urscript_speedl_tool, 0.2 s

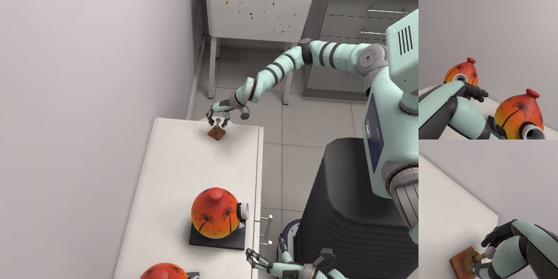R 30 1129 974, -9 99 -8, -96 -6 28, 28, tips 13 19 105, 20 59 105, 5 60 105. L 150 1040 460, -41 26 87, 91 11 40, 81, tips 13 10 103, 18 -89 104, 3 -89 105. Base. Camera 1188, 0 78 62, 100 0 0

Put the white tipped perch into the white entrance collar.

speedl(in_tool([0.001, -0.001, 0.002, 0.00, 0.00, 0.00]), a=5) # right
rq_move(197) # right
set_thumb([-0.001, 0.032, 0.000]) # right
set_index([0.001, -0.020, 0.000]) # right
set_middle([0.000, -0.026, 0.000]) # right
speedl(in_tool([0.000, 0.000, 0.000, 0.00, 0.00, 0.00]), a=5) # left
rq_move(0) # left
set_thumb([0.000, 0.000, 0.000]) # left
set_index([0.000, 0.000, 0.000]) # left
set_middle([0.000, 0.000, 0.000]) # left
set_base([0.000, 0.000, 0.00])
